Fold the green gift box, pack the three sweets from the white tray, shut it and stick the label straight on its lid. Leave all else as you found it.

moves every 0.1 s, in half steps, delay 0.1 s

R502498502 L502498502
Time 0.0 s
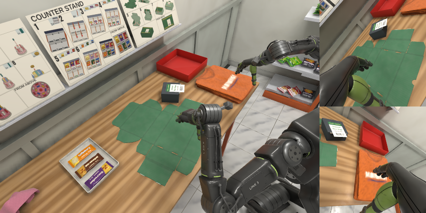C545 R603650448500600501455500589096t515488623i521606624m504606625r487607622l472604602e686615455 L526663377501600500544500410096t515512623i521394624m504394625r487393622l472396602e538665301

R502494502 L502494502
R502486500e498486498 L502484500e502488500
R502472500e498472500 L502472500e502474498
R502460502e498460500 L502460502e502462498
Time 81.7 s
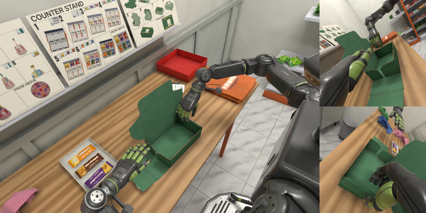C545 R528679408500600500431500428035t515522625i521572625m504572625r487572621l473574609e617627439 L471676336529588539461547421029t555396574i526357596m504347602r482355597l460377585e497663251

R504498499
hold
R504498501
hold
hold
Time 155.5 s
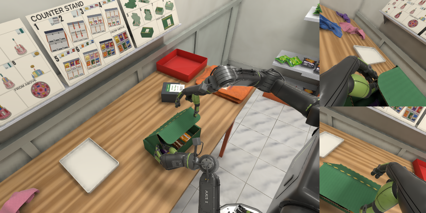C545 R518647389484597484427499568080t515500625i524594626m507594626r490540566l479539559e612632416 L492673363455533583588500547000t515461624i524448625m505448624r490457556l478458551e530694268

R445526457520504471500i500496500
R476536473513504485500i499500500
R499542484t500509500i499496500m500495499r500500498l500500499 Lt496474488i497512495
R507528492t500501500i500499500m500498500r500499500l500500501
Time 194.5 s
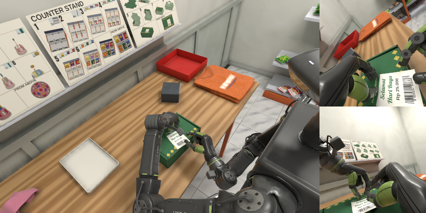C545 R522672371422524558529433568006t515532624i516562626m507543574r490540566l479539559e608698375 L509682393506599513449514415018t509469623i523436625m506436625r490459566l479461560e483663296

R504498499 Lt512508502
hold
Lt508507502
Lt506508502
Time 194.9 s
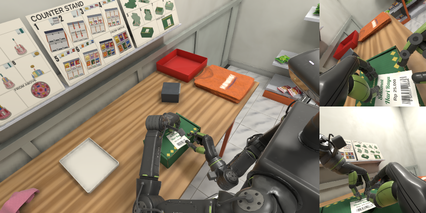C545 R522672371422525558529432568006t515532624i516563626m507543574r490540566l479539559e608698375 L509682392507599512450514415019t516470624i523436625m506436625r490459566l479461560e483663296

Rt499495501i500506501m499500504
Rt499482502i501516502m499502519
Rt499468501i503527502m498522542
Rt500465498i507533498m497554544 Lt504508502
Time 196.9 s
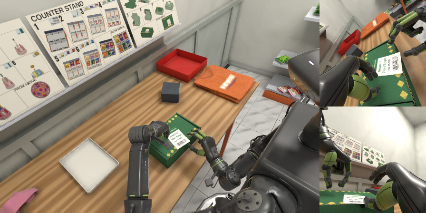C545 R524675371433534566507414551037t515521625i524573626m506573626r490540566l479539559e613699373 L495678374507599513450515415020t515471625i523436625m506436625r490459566l479461560e479659278

R506504499514502480500t500501500m500498500 L502530500
R506504499514502480500t501508499i500495499m500496499r500500499l500501499 L502528502
R506506499514500480500t500503499i500498499m500498499r499500500l500501500e502498510 L502516500
R504508499512500481500t500501500i500501500m499500500r500500501l500500501
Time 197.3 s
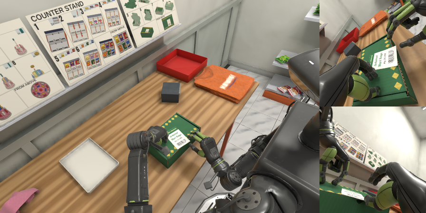C545 R525677371441536572492409540027t515526624i524568625m507568625r490540565l479539559e615699375 L493683372507599513450514415019t515470625i523436625m506436625r490459566l479461560e480661276

R502508502511502483500t500497501i500502501m500502501r500500501 L502514502t500502500
R503510503509502486500
R501510504508502490500t500499500
R501510504505500493500 Lt500503500
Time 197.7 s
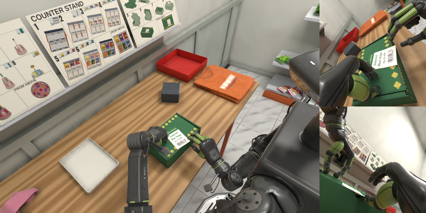C545 R526679371446537575481407532031t515524625i524570626m506570626r490540566l479539560e615699375 L493683372507599512450514415018t515469624i523436625m506436625r490459566l479461560e480661276

R499508504503500495500 Lt500503501
R499510506
R498510509 Lt500504501
R500510508
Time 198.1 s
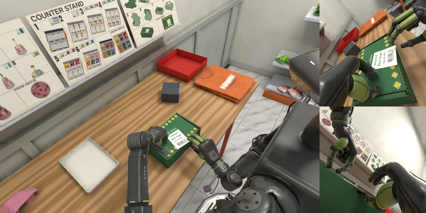C545 R525681372447537576479407530031t515524624i524570626m506570626r490540566l479539560e616699376 L493683372507599512450514415018t515469624i523436625m506436625r490459566l479461560e480661276

R499510506 Lt501504501
R499510506
hold
Lt500504502
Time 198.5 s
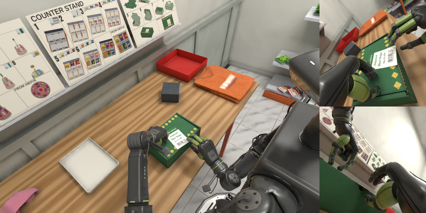C545 R525683373447537576479407530031t515524624i524570626m506570626r490540566l479539560e616699376 L493683372507599512450514415019t515470624i523436625m506436625r490459566l479461560e480661276

hold
Lt500505502
R498500502 L502514502
R493498508
R490496512
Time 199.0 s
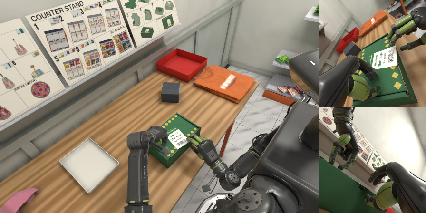C545 R524683373447537576479407530031t515524624i524569626m506570626r490540566l479539560e616699377 L493683372507599512450514415019t515470625i523436625m506436625r490459566l479461560e480661276

R489496515 Lt500506501
R489496515498500500500
R492490510e490496508
R497484503
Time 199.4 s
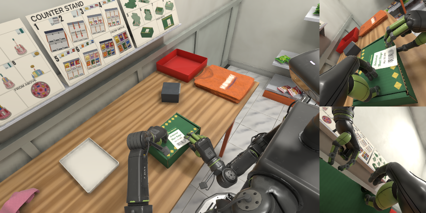C545 R522682376447538576479407531031t515524624i524569626m506570626r490540566l479539560e614699378 L493683372507599512450514415019t515470624i523436625m506436625r490459566l479461560e480661276

R500482500 Lt500506501
R498482502
R495482503
R492484502
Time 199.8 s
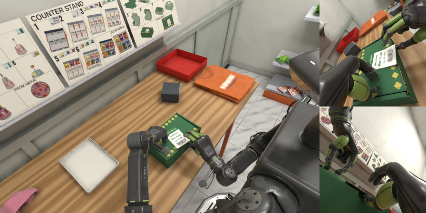C545 R521678376447538576479407531032t514522625i524569626m506570626r490540566l479539560e613698378 L493683372507599512450514415019t515470624i523436625m506436625r490459566l479461560e480661276

R488486501
R482488500t502504500
R480492500t502505500 Lt500507502
R479496498t501502500
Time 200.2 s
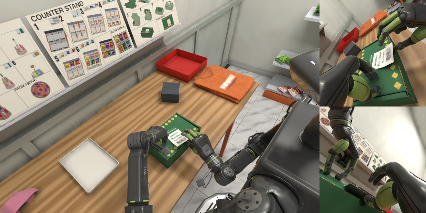C545 R518676375447538576479407531030t515524625i524569626m506570626r490540566l479539560e610698377 L493683372507599512450514415019t515470624i523436625m506436625r490459566l479461560e480661276

R483496496
R485496495
R491498496
Lt500507501
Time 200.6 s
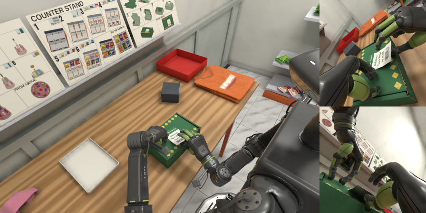C545 R515676374447538576479407531030t515525625i524569626m506570626r490540566l479539560e607698375 L493683372507599512450514415019t515470625i523436625m506436625r490459566l479461560e480660276

hold
Lt499508501
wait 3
R501500504
hold
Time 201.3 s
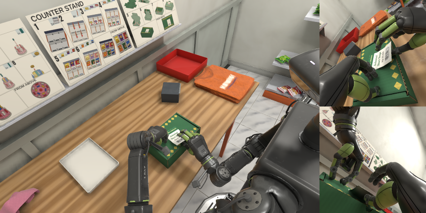C545 R515676374447538576479407531030t515525625i524569626m506570626r490540566l479539560e607698375 L493683373507599512450514415020t515470624i523436625m506436625r490459566l479461560e480661276

hold
hold
Rt500505500i500494500m500494500
hold
Rt500505500i500493500m500494500
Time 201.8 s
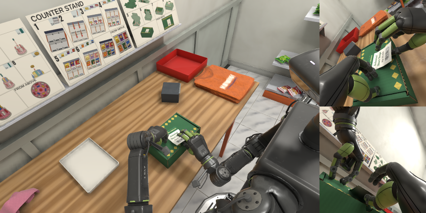C545 R515676374447538576479407531025t515527625i524566626m506567626r490540566l479539560e607698375 L493683373507599512450514415020t515470624i523436625m506436625r490459566l479461560e480661276

Rt500505500i500493500m500494500
Rt500504500i500493500m500494500
Rt500505500i500493500m500494500 Lt500508501
Rt500505499i500493499m500494499
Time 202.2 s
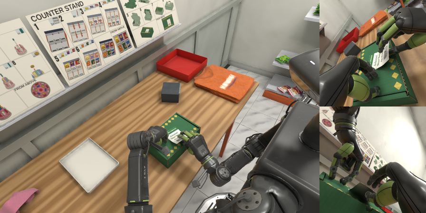C545 R515676374447538576479407531011t515533625i524558626m506559626r490540566l479539560e607698375 L493683373507599512450514415020t515470624i523436625m506436625r490459566l479461560e480661276

Rt500505499i500493499m500494499
Rt499505500m500494500
Ri500498500m500496500
Rt500504500
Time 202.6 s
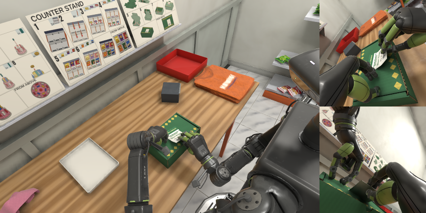C545 R515676374447538576479407531000t515537624i524552626m506552625r490540566l479539560e607698375 L493683373507599512450514415020t515471624i523436625m506436625r490459566l479461560e480661276

Rt500504499i499497499m500498499l500500499
Rt501510496i498494498m499495497r500500498l500500498
Rt502516493i497491496m499492495r500500497l501500497
Rr500500497
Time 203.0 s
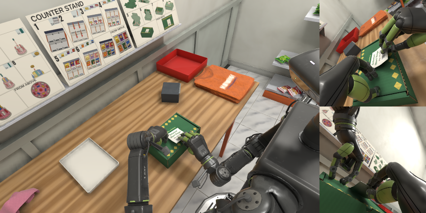C545 R515676374447538576479407531000t515539624i524550626m506551625r490540565l479539558e607698375 L493683373507599512450514415020t515471624i523436625m506436625r490459566l479461560e480661276

R497492505t502517494i498491497m499492496r500500497l501501497
R491482514t502516494r500500497 Lt499508502
R488476519r500500497l500500498e483494514
R487474517r500500497l500500498
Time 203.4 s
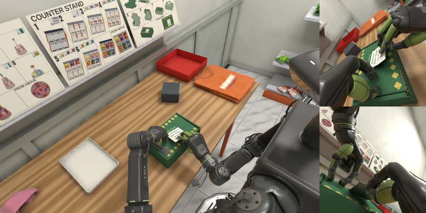C545 R514674375447538576479407531000t515539624i524550626m506550625r490540562l479540555e606697376 L493683373507599512450514415020t515471624i523436625m506436625r490459566l479461560e480661276

R491474514
R494474511i498493497r500501497l500501498
R498474509
R498474509
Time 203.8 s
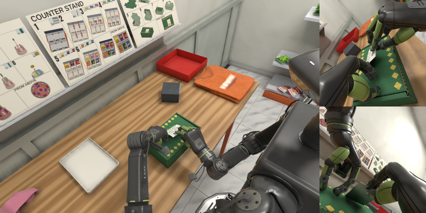C545 R511668379447538576479407531000t515539624i524548625m506550625r490540558l479540553e602696378 L494683373507599512450514415020t515471624i523436625m506436625r490459566l479461560e480661276

R497474507r499501499l500501499
R499474506502500502500
R501474504
R501474504t503518493i498496498r500501499l500501499
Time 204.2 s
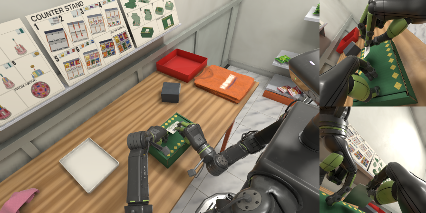C545 R511662380447537576479407530000t515538624i524547625m506550625r490541557l478541552e601695378 L494683373507599512450514415020t515471624i523436625m506436625r490459566l479461560e480661276

R500478502
hold
Lt499508501
hold
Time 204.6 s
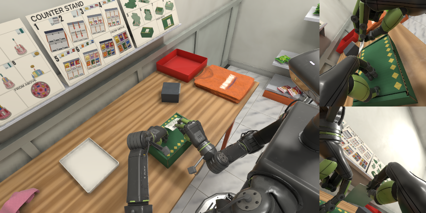C545 R511659380447537576479407530000t514539624i523548625m506550625r490542556l478542551e599695378 L494683373507599512450514415020t515471624i523436625m506436625r490459566l479461560e480661276

hold
L495496497
R502500502 L491480496
R505508503499496504500 L485466499502498500500t500504501
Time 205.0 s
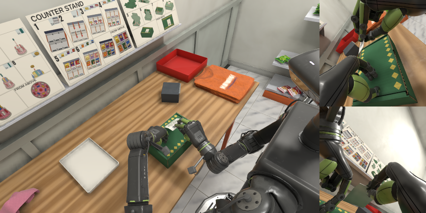C545 R511659380447537576479407530000t514539624i523548625m506550625r490542556l478542551e600695378 L493682372507599511450513415025t514476625i523436625m506436625r490459566l479461560e479660276

R509518502498490509500e522500524 L484462501t501496499
R511522502500486510500 L479466507t501493499
R509524504501486512500 L474472514
R509526504499486513500 L473478516
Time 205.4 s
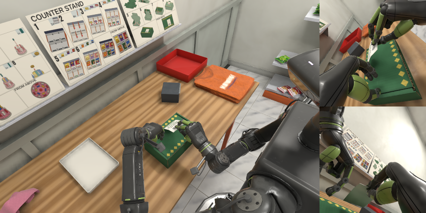C545 R511663380439533572483406529000t514539624i523548625m506550625r490542556l478542551e606695384 L488675373507599512450514414022t515473625i523436625m506436625r490459566l479461560e477656279

R509526502499488513500 L473480516
R509526502500488510500 L486486509
R509526502500490508500
R506530501499494506500
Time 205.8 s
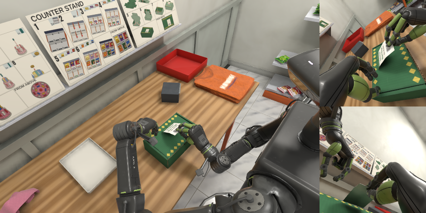C545 R512669381430528565488405528000t514539624i523548625m506550625r490542556l478542551e612695388 L483672376507599512450514414020t515471625i523436625m506436625r490459566l479461560e477655282

R506534499 L502498500
R504536499
R504534499e504500501
R504518499
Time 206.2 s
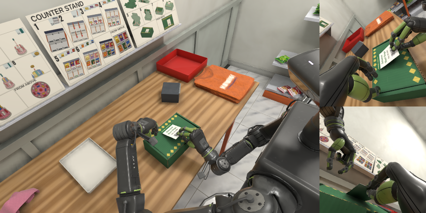C545 R513677381428527564489405528000t514539624i523548625m506550625r490542556l478542551e614696388 L483672376507599512450514414020t515471625i523436625m506436625r490459566l479461560e477655282

R504504499
hold
R502498500
hold
